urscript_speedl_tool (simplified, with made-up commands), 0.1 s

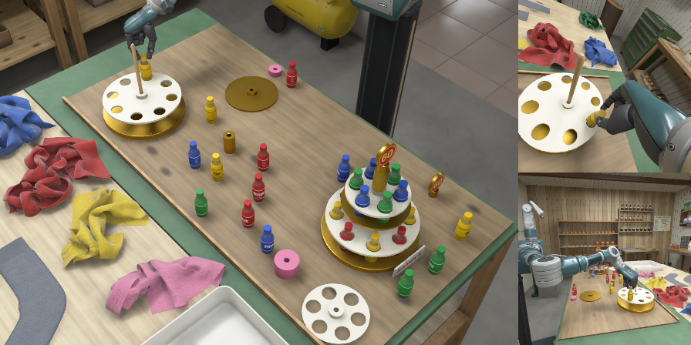R -322 1044 1394, 2 98 -17, -99 0 -13, 6, tips 15 31 125, 16 59 126, 7 45 65, -10 42 58, -22 41 53. Base. Camera 1193, 0 74 67, 100 0 0

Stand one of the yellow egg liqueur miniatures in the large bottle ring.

speedl(in_tool([-0.013, 0.004, 0.023, 0.00, 0.00, 0.00]), a=5)
rq_move(255)
set_thumb([0.000, 0.000, 0.000])
set_index([0.000, 0.000, 0.000])
set_middle([0.000, 0.000, 0.000])
set_ring([0.000, 0.000, 0.000])
set_little([0.000, 0.000, 0.000])
set_base([0.000, 0.000, 0.00])
